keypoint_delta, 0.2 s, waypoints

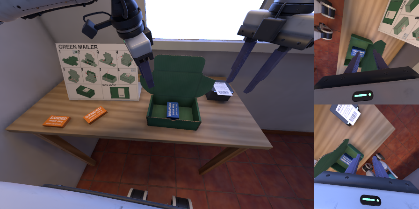R 255 192 269, 0 100 -1, 46 -1 -89, 49. L -36 223 339, 16 96 23, -41 -15 90, 50. Base. Head 8 47. Camera 1245, 0 73 68, 100 0 0

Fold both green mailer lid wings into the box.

R490500548516499510484501498 L487487543501509479471503469 B500500500
